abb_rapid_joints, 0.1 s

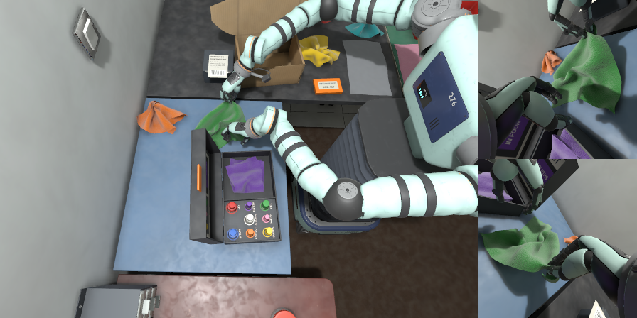R joints 60 50 -57 80 78 -51 27, 613 -182 85, 4 6 -100, 87 50 6, 0, tips 12 30 105, 18 39 105, 5 41 104. L joints 81 22 -84 73 59 -65 80, 593 -26 74, 9 10 -99, -93 36 -5, 37, tips 12 -14 104, 18 -64 106, 3 -63 106. Torso joints 266. Base. Camera 600 379 870, -2 -39 -92, -100 1 2
T_ROB_R: MoveAbsJ [59.5,49.5,-57.1,80.3,78.2,-51.4,26.8], vmax, fine, tool0;
T_ROB_R: g_MoveTo 0.0;
T_ROB_R: Set_thumb [12.2,30.5,105.0];
T_ROB_R: Set_index [17.5,39.4,104.6];
T_ROB_R: Set_middle [5.1,40.9,104.2];
T_ROB_L: MoveAbsJ [81.1,22.4,-83.7,72.6,58.7,-65.3,79.6], vmax, fine, tool0;
T_ROB_L: g_MoveTo 37.0;
T_ROB_L: Set_thumb [12.3,-14.2,103.9];
T_ROB_L: Set_index [18.5,-64.3,106.0];
T_ROB_L: Set_middle [3.2,-63.4,105.9];
Set_torso [265.8];
Set_base [0.0,0.0,0.0];

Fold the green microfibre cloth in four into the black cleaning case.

T_ROB_R: MoveAbsJ [58.7,53.2,-56.9,86.9,75.3,-53.8,33.7], vmax, fine, tool0;
T_ROB_R: Set_thumb [15.5,56.5,93.0];
T_ROB_R: Set_index [15.6,22.8,96.4];
T_ROB_R: Set_middle [4.4,35.1,100.9];
T_ROB_L: MoveAbsJ [81.0,25.5,-83.0,76.8,59.9,-62.7,75.9], vmax, fine, tool0;
T_ROB_L: g_MoveTo 36.0;
T_ROB_L: Set_thumb [11.6,-14.5,104.2];
T_ROB_L: Set_index [17.6,-63.1,105.0];
T_ROB_L: Set_middle [3.1,-63.4,104.7];
